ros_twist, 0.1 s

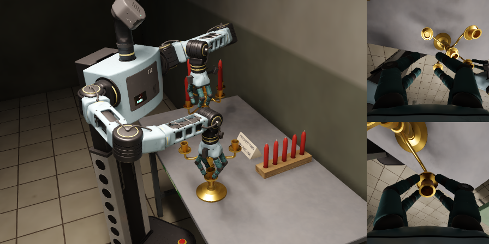R 449 -80 975, -1 0 -100, 100 1 -1, 27, tips 18 -22 131, 19 21 131, -19 21 131, -19 -21 131. L 301 117 1140, 0 0 -100, 89 -46 0, 28, tips 19 22 131, 19 -22 131, -19 -22 131, -19 22 131. Base. Camera 993 -1059 1828, -48 72 -50, 85 52 -7

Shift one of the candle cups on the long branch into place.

right_twist: {linear: {x: 0.001, y: -0.003, z: -0.006}, angular: {x: 0.00, y: 0.00, z: 0.03}}
right_gripper: {position: 0.028}
right_thumb: {thumb_x: 0.000, thumb_y: 0.012, thumb_z: 0.004}
right_index: {index_x: 0.000, index_y: -0.013, index_z: 0.000}
right_middle: {middle_x: 0.000, middle_y: -0.018, middle_z: 0.000}
right_ring: {ring_x: 0.000, ring_y: 0.020, ring_z: -0.002}
left_twist: {linear: {x: 0.000, y: 0.000, z: 0.000}, angular: {x: 0.00, y: 0.00, z: 0.00}}
left_gripper: {position: 0.028}
left_thumb: {thumb_x: 0.000, thumb_y: 0.000, thumb_z: 0.000}
left_index: {index_x: 0.000, index_y: 0.000, index_z: 0.000}
left_middle: {middle_x: 0.000, middle_y: 0.000, middle_z: 0.000}
left_ring: {ring_x: 0.000, ring_y: 0.000, ring_z: 0.000}
cmd_vel: {linear: {x: 0.000, y: 0.000}, angular: {z: 0.00}}
